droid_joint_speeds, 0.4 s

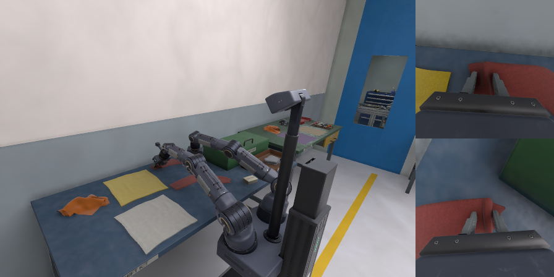R joints -24 72 -47 29 10 79 57, 708 -141 817, 19 -23 -96, -78 -63 0, 37. L joints -14 72 -16 26 -12 47 13, 823 114 818, 63 0 -77, 0 -100 0, 37. Torso joints 340. Base. Camera -379 867 1523, 65 -68 -33, -70 -71 6

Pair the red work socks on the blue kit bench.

[0.06, 0.08, 0.01, -0.20, 0.01, 0.10, 0.03, 0.78, -0.02, 0.03, -0.01, -0.05, -0.01, 0.04, 0.02, 0.79, 0.000, 0.000, 0.000, 0.000]
